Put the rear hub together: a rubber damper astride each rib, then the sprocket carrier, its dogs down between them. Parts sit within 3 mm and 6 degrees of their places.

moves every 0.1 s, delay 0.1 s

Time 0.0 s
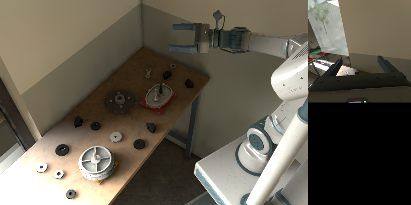C549 R516663472402506517517502599110e611628390

hold
R501504503
R502509509500501499500
R504520519499504497500
R506532528499506495500
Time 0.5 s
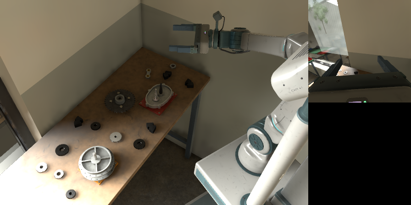C549 R517667477402508519520502598110e609627393

R507542534499508493500
R507547538498510492466
R508550538498511491500
R508551538497511491500
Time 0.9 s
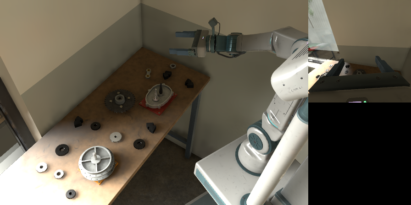C549 R520687492407520532533501594076e601626407

R508551537497511491500
R508552536497512491500
R508552535496512491500
R507552535496511491500
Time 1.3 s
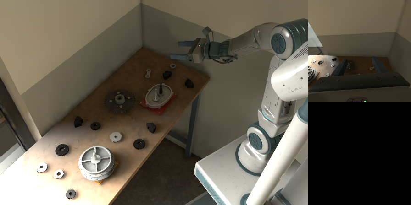C549 R524710508418534546549501587076e592628424

R507552535496511492500
R507552534495511492500
R508551534495511492500
R508550534495510493500
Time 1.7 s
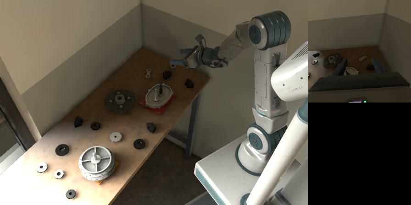C549 R527733524431546555562500578076e582635442

R507546532496509495500
R506539527497507496500
R505528519498505497500
R504517512499503498500
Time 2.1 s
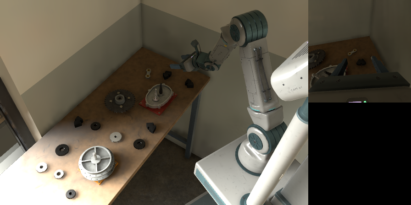C549 R530750535440553559570500571076e574644455

R502508507
R500503502
hold
hold
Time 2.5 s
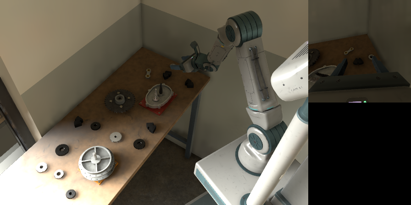C549 R530752537441554560571500571076e573646457

hold
hold
R495503502499500500500
R489507505
R484517507
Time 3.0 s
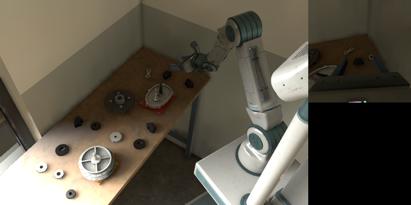C549 R529753538441554559571500571076e572647458

R482525506
R488527505500500499500
R495525502
R499518500
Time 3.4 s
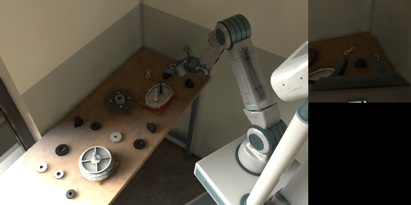C549 R523763540441555559571500571076e565655465

R500511500
R501504500
hold
hold
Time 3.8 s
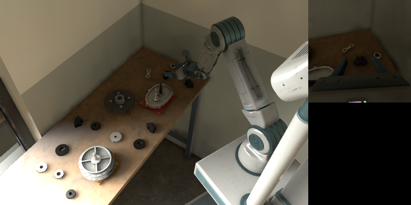C549 R523767540441555559571500571076e563657466

hold
R496502503500500500494
R493505506
R492510508
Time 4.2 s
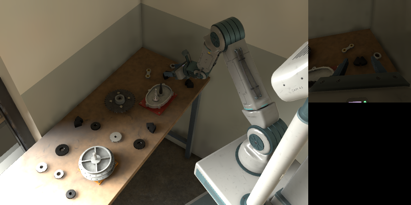C549 R521768542441555559571500571070e563659467

R493514507
R495516505
R498515502
R500511500
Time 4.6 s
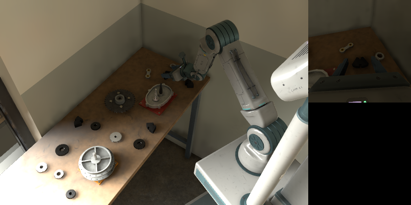C549 R519775544441555559571500571070e560664471

R500507499
R500503500
hold
hold
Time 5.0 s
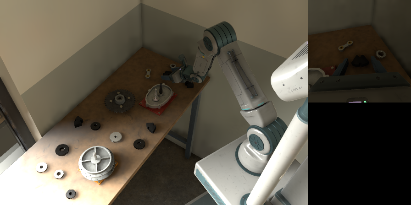C549 R519777544441555559571500571070e559666471

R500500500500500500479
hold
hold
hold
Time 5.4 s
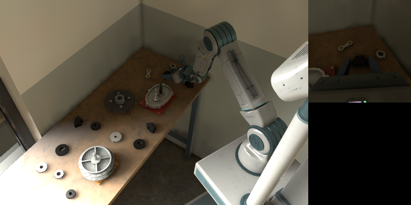C549 R519777544441555559571500571053e559666471

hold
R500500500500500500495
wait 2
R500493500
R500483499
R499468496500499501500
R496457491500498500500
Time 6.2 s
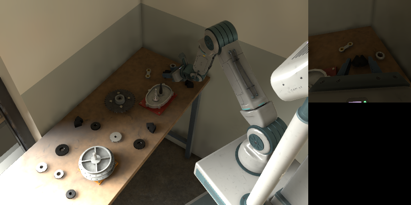C549 R519772543441555559571500571053e562660468

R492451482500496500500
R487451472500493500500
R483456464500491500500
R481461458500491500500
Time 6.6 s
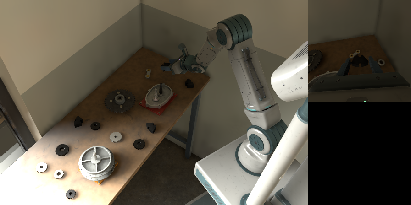C549 R515751534436555555565500576053e569645454

R479467453500490500500
R478472451500490500500
R477476449500490500500
R477479448500490500500
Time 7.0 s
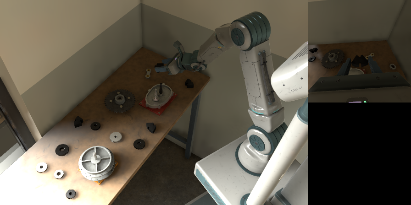C549 R505737514429555545554500584053e575635439

R476482446499490500500
R475486446499490500500
R475489445500490500500
R476490445500490500500
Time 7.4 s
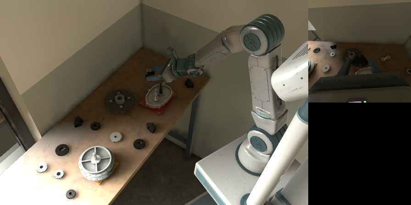C549 R494730490424555534540500591053e579631428

R476492444500490501500
R475494444500490500500
R475497444500490500500
R475499444500489500500
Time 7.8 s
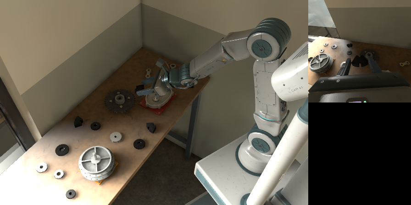C549 R483727466419555522526500596053e579629420

R476502444500489500500
R475505445500489500500
R475508445500489500500
R476511445499489500500
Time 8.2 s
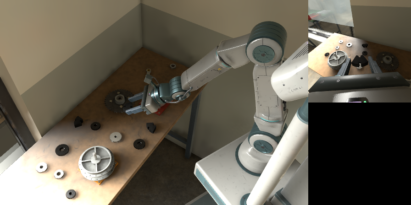C549 R472728442417555509510499599053e574630418

R477517447499488501500
R479522451500488501500
R483526462500489500500
R489527474500490500500
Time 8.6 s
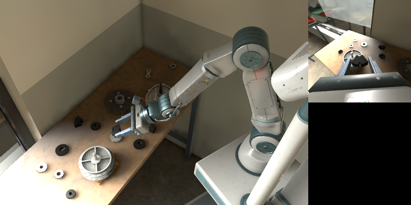C549 R462736419417555494493500600053e561635417

R495522487500493500500
R499514494500496500500
R500507498
hold
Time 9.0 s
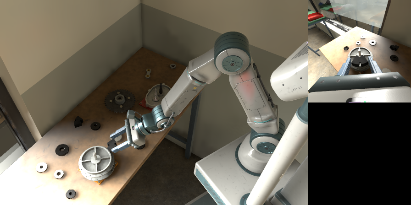C549 R459745414417555487484500599053e554639419

hold
hold
R501499500
hold
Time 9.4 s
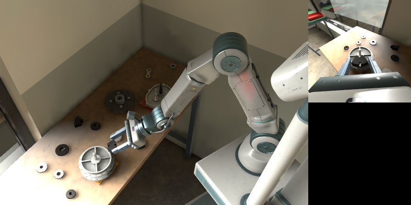C549 R459745414417555487484500599053e554639419

R497500500
R490500499
R484505497
R479513496
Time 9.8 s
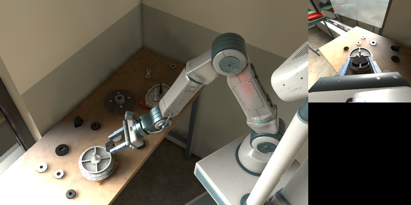C549 R455746414418555487484500599053e552640419

R482521497500501500500
R491525499
R499521500
R501514501
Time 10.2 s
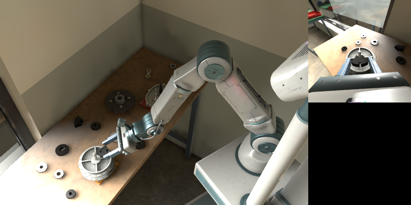C549 R450755413417555488485500599053e542647419

R500508500
R500503500
hold
hold
hold
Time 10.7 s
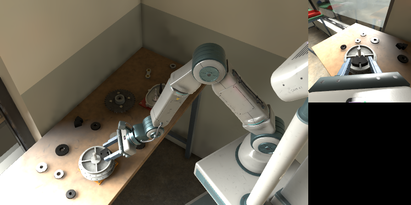C549 R450757413417555488485500599053e540648420

hold
R500502500
R500504500
R500505500
R500505500
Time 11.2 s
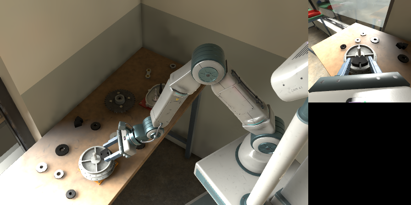C549 R450759413417555488485500599053e539649420

R500505500
R500505500
R501504500
R501504500
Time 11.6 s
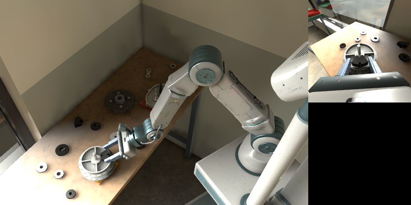C549 R450761413417555488485500599053e538650420

R501505500
R500505500
R500505500
R500505500
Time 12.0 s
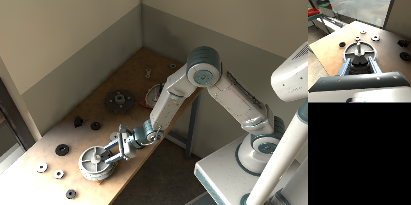C549 R451763413418555488485500599053e536652420

R500505500
R500506500
R500507500
R499500500500500500500
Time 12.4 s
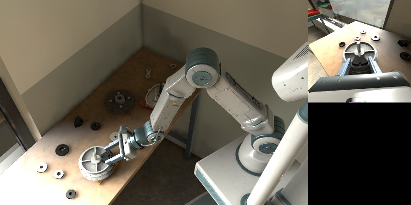C549 R451764413417554488485499599053e535653420

hold
hold
hold
hold
R501500500500500500519
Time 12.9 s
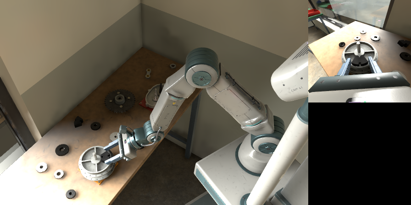C549 R450764413417554488485499599053e536653420

hold
hold
R500500500
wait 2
R500492500
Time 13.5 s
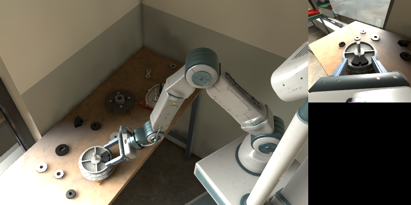C549 R450764413417554488485499599072e536653420

R501484502
R509475513500503500500
R517470526500506499500
R526473538500509499500
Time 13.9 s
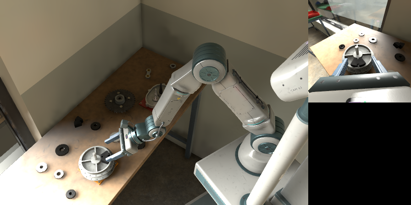C549 R454754418417555491489499599072e545645420

R532480545500510500500
R535487549500510500500
R536491550500510499483
R537494549500509499500
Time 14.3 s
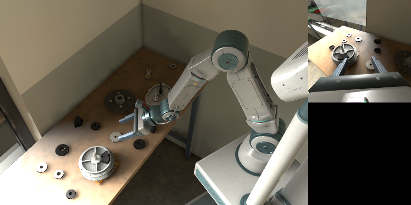C549 R470748439417555504504499600072e557638423

R537496549500509499500
R537498550500509500500
R538500550500509500500
R538501549500509499500
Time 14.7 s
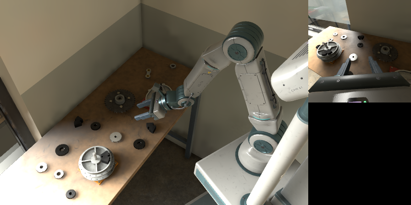C549 R486747460418555515518500598055e566635429

R538501549500509499500
R539503548500509500500
R539504548500509500500
R539505548499509499500
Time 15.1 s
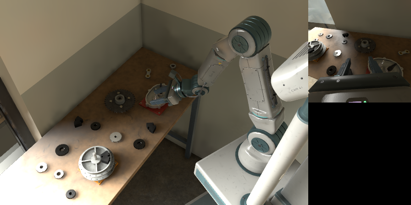C549 R504748481421556526531500595055e571635436

R540506548499509499500
R540508547500509500500
R540510547500509500500
R540512547500510499500
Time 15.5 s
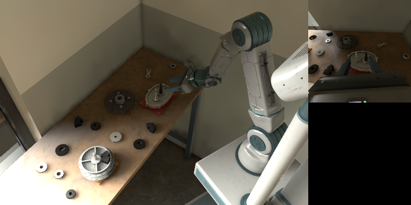C549 R522751502426557535543500590055e574638445

R540514546500511499500
R539516544500511499500
R537520542500511499500
R531523535500510500500
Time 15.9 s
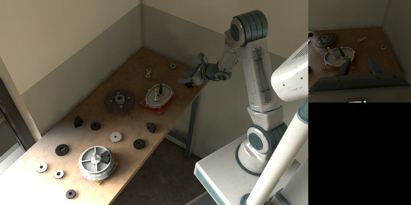C549 R539758521433558547557500582055e576645457

R523524526500509500500
R514519515500507499500
R507513506500504499500
R503506502500502500500
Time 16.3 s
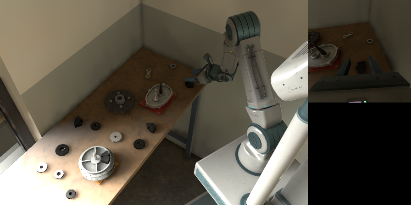C549 R546767528438558553565500576055e575651465

hold
hold
hold
hold
R496502503500501500494
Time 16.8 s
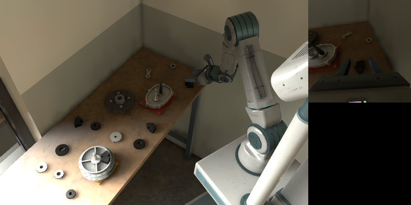C549 R546767528439558553565500576055e574652466

R493505506
R492511507500501500500
R493516506500502500500
R495517504
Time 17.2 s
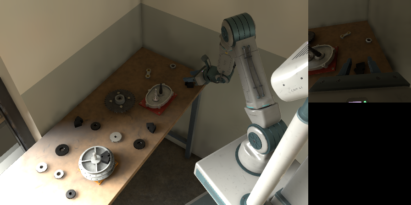C549 R543771531440558555567500574049e571656469

R498515501
R500510500
R500506500
R500504500
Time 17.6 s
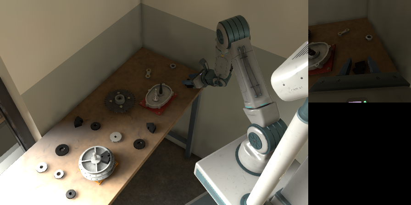C549 R543776532440558555567500574049e569660472

hold
hold
R500500499500500500477
hold
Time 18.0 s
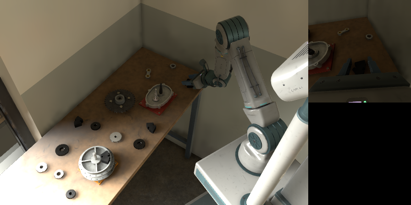C549 R543777532440558555567500574040e569660472

R500500500
hold
hold
R500500500500500500494
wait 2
R500492500
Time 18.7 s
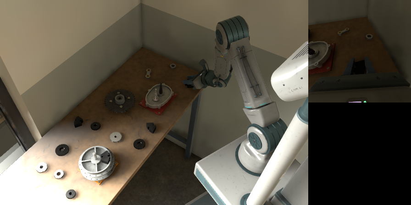C549 R543777532440558555567500574030e569660472

R500482500
R497468497500499500500
R493457492500498500500
R485452484500494500500
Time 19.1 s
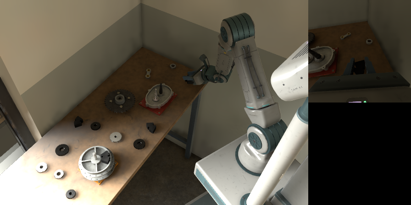C549 R541764530439558554566500575030e573650463

R477452477500490500500
R470457470500488500500
R466463465500487500500
R463469461500487500500
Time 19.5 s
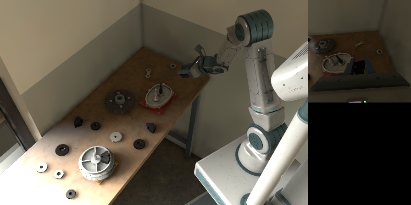C549 R529745518431558543553500585030e579637446

R461474459500487500500
R459479458500487500500
R458482457500487500500
R458486457499487500500
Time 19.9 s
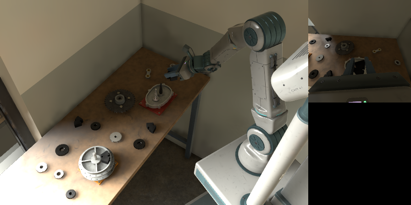C549 R511736500424558530536499593030e581632435

R457488456499486501500
R457491456500486501500
R457493456500487500500
R458496455500487500500
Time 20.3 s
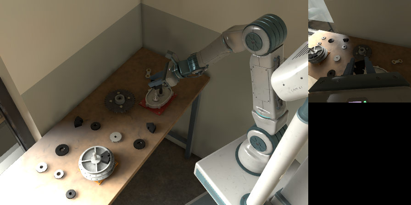C549 R492731480420558513516500599030e578632430

R457498455500487500500
R457500456500487500500
R458502456500487500500
R458505456500486501500
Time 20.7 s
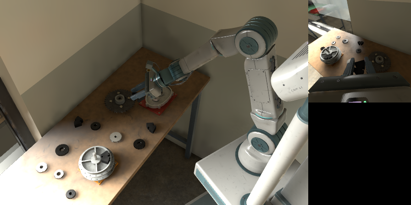C549 R473731461419559498497500600030e571634430

R458507456499486501500
R458511456499486500500
R460514457500485500500
R462519460500485500500
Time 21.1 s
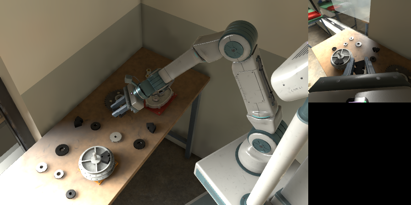C549 R454736442422559480475500597030e558640433

R465524463500485500500
R473527471500486501500
R482527481500488501500
R491522491500492500500
